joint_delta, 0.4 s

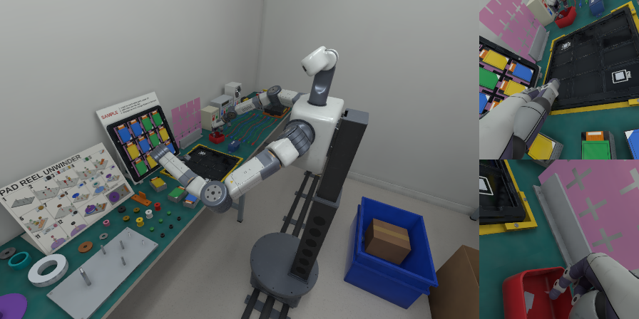R joints 82 35 -118 55 92 -21 -6, 734 -322 49, 13 -22 -97, 88 48 0, 13, tips 6 24 123, 21 59 126, 7 45 64, -10 42 57, -22 41 52. L joints 44 49 -37 80 86 -72 -47, 595 306 130, 0 0 -100, -50 86 0, 28, tips 55 -104 74, 26 -141 100, 4 -154 102, -18 -145 97, -40 -124 84. Torso joints 749. Base. Camera -67 985 854, 35 -76 -55, -89 -45 6

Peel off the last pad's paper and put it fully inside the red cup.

R480490512477512505479499t500500500i500500500m500500500r500500500l500500500 L500500500500500500500499t500500500i500498497m500500500r500500501l500500501
